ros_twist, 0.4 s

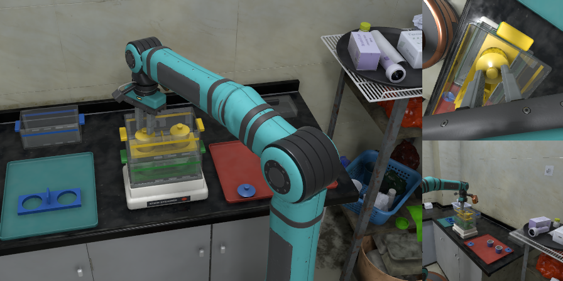R 435 439 976, -8 4 -100, 43 90 0, 27. Base. Camera -653 77 1893, 75 12 -65, 18 -98 2

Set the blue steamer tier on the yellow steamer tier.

twist: {linear: {x: 0.010, y: 0.032, z: 0.080}, angular: {x: -0.01, y: 0.00, z: -0.06}}
gripper: {position: 0.027}
cmd_vel: {linear: {x: 0.000, y: 0.000}, angular: {z: 0.000}}
